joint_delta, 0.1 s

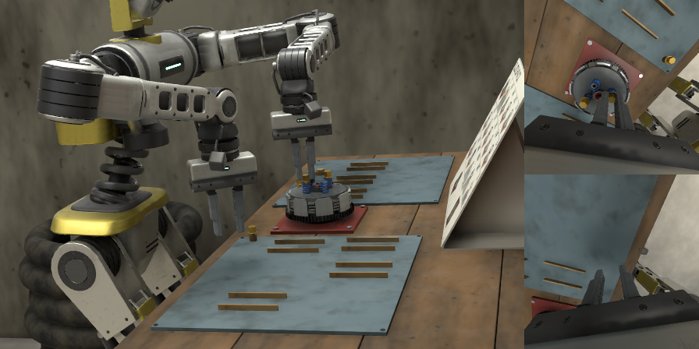R joints 106 70 -119 140 -98 76 -51, 284 -241 62, 0 0 -100, -86 -51 0, 28. L joints 94 14 -97 104 -87 84 -161, 364 -13 98, 0 0 -100, -95 -33 0, 12. Torso joints 391. Base. Camera 801 -1585 471, -31 93 -22, 95 29 -10

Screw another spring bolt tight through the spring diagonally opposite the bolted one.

L500499500497500500498510
